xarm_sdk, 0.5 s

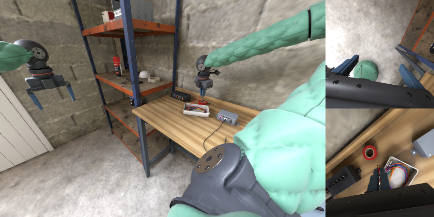R 339 -772 110, -1 -31 -95, -89 43 -14, 6. L 792 -119 159, 0 0 -100, 0 -100 0, 110. Camera 115 -76 391, 55 -67 -50, -77 -63 0
right.set_servo_cartesian([339.0, -772.4, 110.1, -171.9, -16.2, -118.3])
right.set_gripper_position(43)
left.set_servo_cartesian([792.2, -119.3, 159.4, -179.8, 0.1, 0.1])
left.set_gripper_position(850)

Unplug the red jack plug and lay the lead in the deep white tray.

right.set_servo_cartesian([308.6, -710.9, 38.0, -167.0, 1.5, -114.4])
right.set_gripper_position(0)
left.set_servo_cartesian([792.4, -119.0, 159.3, -179.9, 0.1, 0.0])
